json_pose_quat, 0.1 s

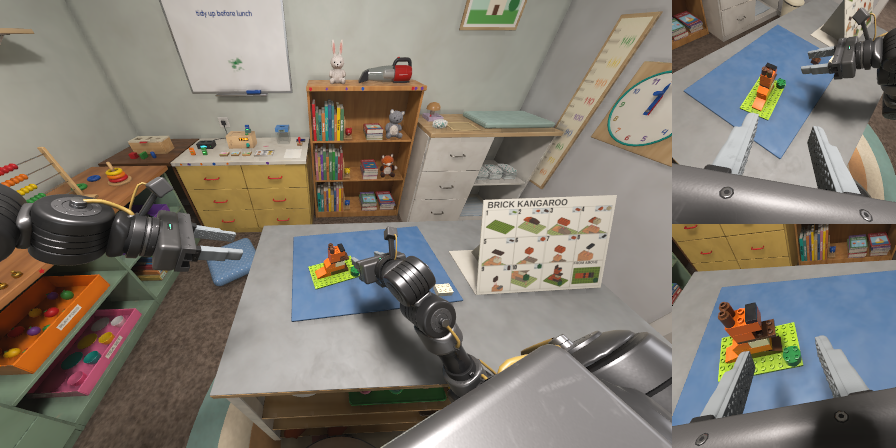R 487 -278 934, 82 -6 -57, -7 -100 1, 60. L 502 35 1095, 12 -81 -57, -99 -16 1, 50. Base. Camera 129 -33 1413, 71 -30 -64, -39 -92 0
{"right": {"position": [0.487, -0.278, 0.934], "rotation": [0.019, 0.886, -0.028, 0.462], "gripper": 0.060}, "left": {"position": [0.502, 0.035, 1.095], "rotation": [0.303, 0.676, -0.574, 0.349], "gripper": 0.050}, "base": [0.000, 0.000, 0.000]}

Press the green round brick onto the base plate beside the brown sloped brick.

{"done": true}
